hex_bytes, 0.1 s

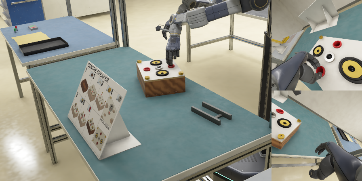R 183 627 2075, 0 100 0, -100 0 -1, 61, tips 15 9 124, 24 85 125, 6 84 126, -10 40 66, -21 39 59. L 144 679 1769, 0 100 0, 30 1 95, 17, tips 15 -31 125, 24 -63 125, 6 -63 126, -10 -40 66, -21 -39 59. Base. Camera 1630, -3 43 90, 100 8 0

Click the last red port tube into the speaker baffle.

8008008008008008005F38008008008008008008008008008008008008008008007F5801829800800800D27800800800800800800800800800800800800800800800800800800
